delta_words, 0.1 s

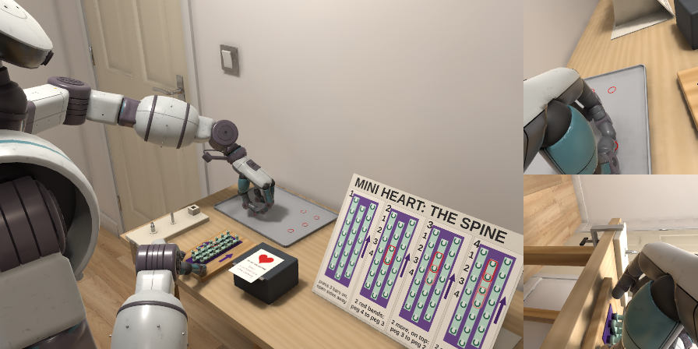R -227 803 1148, 52 62 59, -71 -7 70, 43, tips 13 15 151, 21 103 153, 8 55 93. L -50 806 1398, -2 99 -12, -91 4 41, 0, tips 22 -49 133, 29 -63 135, 9 -54 84. Camera 832, -2 44 90, 100 5 0

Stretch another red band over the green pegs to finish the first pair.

R right 1 down 15 away 1 tipnear 2 close 15t511502501i505495501m500500500 L left 1 down 4 away 2 tipleft 1 open 1t503498499i500503498m500500500
